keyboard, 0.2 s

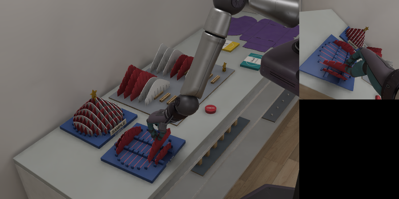R -34 893 1034, -2 99 10, -81 -8 59, 0, tips 15 38 124, 24 52 126, 6 53 125, -10 41 61, -21 40 55. Base. Camera 997, -4 57 82, 100 7 0

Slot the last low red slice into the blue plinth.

> a3 f5 w1 k1 e2 j1
